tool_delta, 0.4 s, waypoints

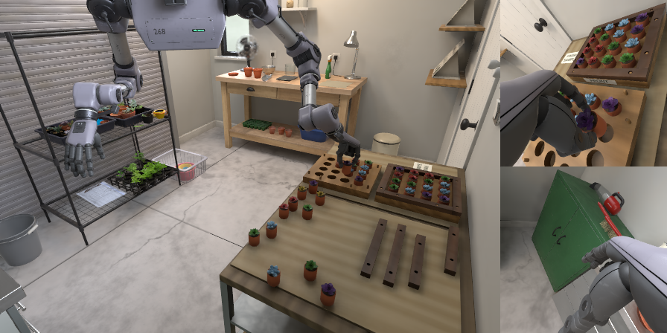R -500 408 815, 0 100 0, 5 0 -100, 96, tips 15 -12 123, 26 105 124, 5 106 125, -16 106 122, -40 102 103. L 357 511 982, 0 100 0, -95 0 -31, 16, tips 14 -25 124, 22 -67 125, 5 -45 62, -12 -43 56, -28 -41 51. Base. Camera 622, -1 46 89, 100 2 0

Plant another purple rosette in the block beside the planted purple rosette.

R500500500500500500500 L497497500500500501485t502490498i499510498m500501500r500500500l500501500 B500500500
